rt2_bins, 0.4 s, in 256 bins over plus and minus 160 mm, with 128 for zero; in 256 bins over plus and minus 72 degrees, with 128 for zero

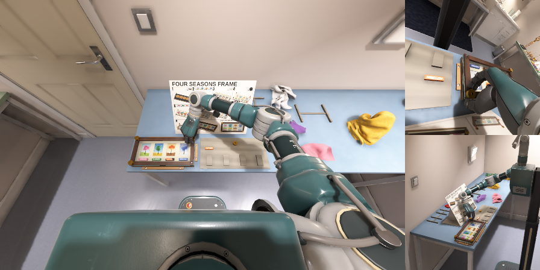R 453 50 833, 1 -1 -100, -88 47 -1, 29, tips 15 25 124, 24 69 125, 6 69 125, -10 40 66, -22 39 60. Base. Head 0 62. Camera 119 -2 1496, 47 0 -88, 0 -100 0

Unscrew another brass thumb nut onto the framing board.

0 127 129 129 129 128 48 178 128 128 128 128 128 128 128 128 128 128 128 128 128 128 128 128 128 128 128 128
